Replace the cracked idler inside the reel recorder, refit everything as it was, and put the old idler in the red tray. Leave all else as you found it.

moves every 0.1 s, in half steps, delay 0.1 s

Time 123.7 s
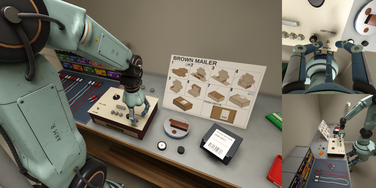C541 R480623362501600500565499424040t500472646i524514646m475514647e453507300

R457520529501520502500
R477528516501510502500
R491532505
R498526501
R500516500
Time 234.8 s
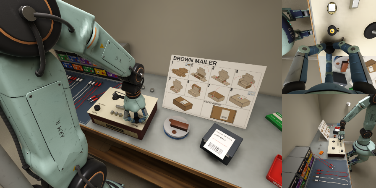C541 R484630359498600502582501557021t500483644i517510645m483510645e455508304

R502524499
R503528500t500538469i454474450
R503532500
R503534500
hold
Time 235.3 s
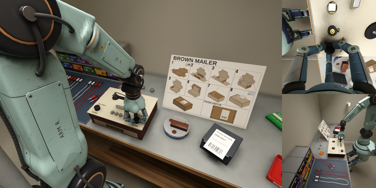C541 R484631359498600502582501557021t500483643i518509644m484509644e455508304

hold
Rt500537472m544475452
R500520503
R501516504
R501510504
R500504503
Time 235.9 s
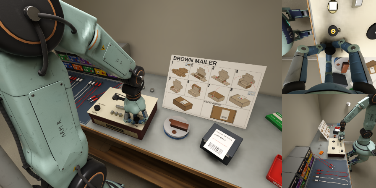C541 R484632358498600502582501557021t500483643i520506644m484508643e455508305

R500498503
R500496503
hold
R502496503
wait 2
R500498503t500522488i469486480m528485481
R500500503t500500499i499500500m501500500
Rt500498500i501501500m499501500
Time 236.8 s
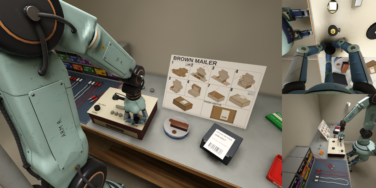C541 R484632358498600501582501557022t500483644i521506645m484508644e455508304

R500494503t500496500i503501500m497501500
R501474502t500489501i508506500m491506501
R508452501500506500500t500480502i514512500m484510501
R535450505500526500500t500484502i510511501m485510501
R567462510497548500500t500492501i505507501m492506501
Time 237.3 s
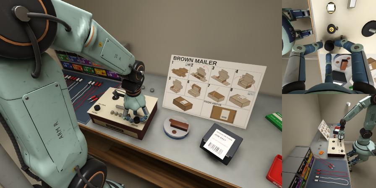C541 R485624359498600502584501554052t500466645i531515646m471516646e453507301

R602486516497570500500
R620510519496584498500
R623532517496588498500
R617548514498584497500
R594558512498568494500
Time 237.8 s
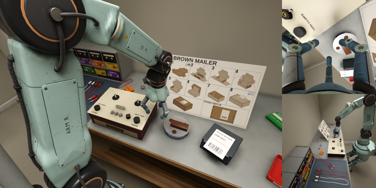C541 R514625363498600500599502486062t500461646i534519647m466520646e468513316

R566562509499546496500
R535554505500526497500
R511536501
R500520500
hold
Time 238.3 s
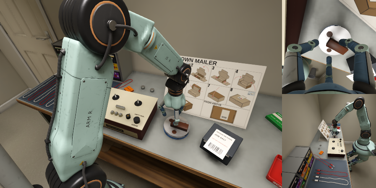C541 R527638365499600500590501457061t500461646i534519647m466520646e477519324

hold
hold
R505506496498500494500
R509512493497498487500
R509514495498498488500
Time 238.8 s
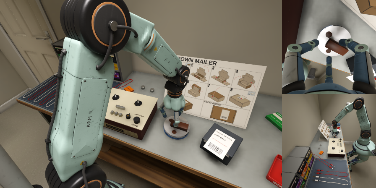C541 R528640364504600499590496457061t500461646i534519647m466520646e477519324

R505514496499498493500
R503522498
R502528499499500498500
R500526500
R499518498
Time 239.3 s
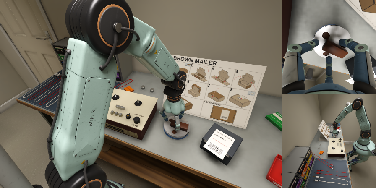C541 R529646364508600498590492458061t500461646i534519647m466520646e479521326

R500510500
hold
R500500500
hold
Rt500504500i495498500m504498500
hold
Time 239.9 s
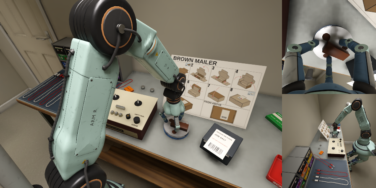C541 R529647364508600498590492458060t500462646i533519647m467519646e480521327

Rt500504500i495498500m504497500
Rt500504500i496497500m504497500
Ri496497500
Rt500504501i496497500m504498501
Rt500504501i496497500m504498501
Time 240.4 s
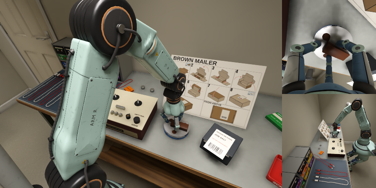C541 R529647364508600498590492458046t500469646i526515647m473516647e480521327

Rt500504500i496498500m504498500
Rt500505500i495498500m505497500
Rt500505500i495498500m505497500
Rt500505500i499500500m501499500
Rt500505500
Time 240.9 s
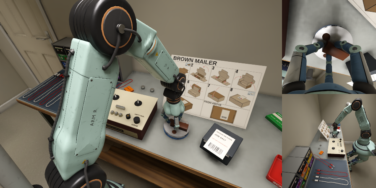C541 R529647364508600498590492458035t500476647i522512647m477513648e480521327

Rt500505500i500500499
Rt500505500m501500499
Rt500503499i494497498m507497498
Rt500510495i483491493m517491492
Rt500517491i474486486m526486486
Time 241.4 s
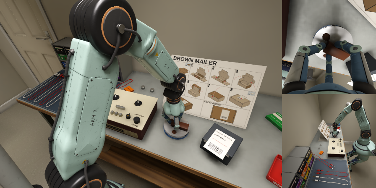C541 R529647364508600498590492458029t500482646i522512646m478512647e480521327

Rt500519490i472485484m528485484
R500496500
R500476500m527488485
R500452500t500514492i471489484
R498426501m527490485
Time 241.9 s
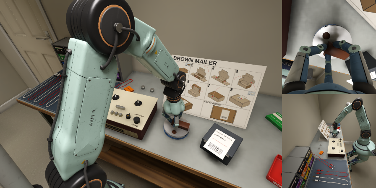C541 R529642364508600498590492458024t500486644i521509646m479509646e477519325

R491412502
R465416505
R433428512500500503500i471489483m528491485
R403446516
R384462518501500504500
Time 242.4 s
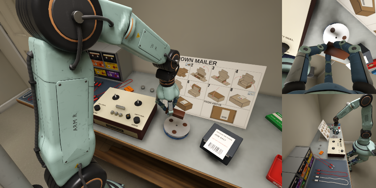C541 R515621366507600499590493458024t500486644i521510646m479509646e463511313

R375476520501500504500t500513493m528492485
R371484521499500506500
R373494520501500507500
R371500521t500512494i471490484m529492485
R374504522501500504500
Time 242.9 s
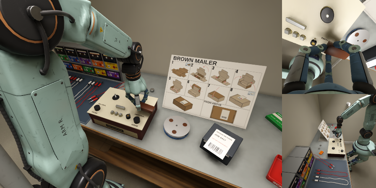C541 R481618371504600499591496458024t500486644i521510646m480510646e454508303

R375510520502500506500
R387518519
R406524514499500506500t500511494i470491484m529492484
R439528510
R471528505
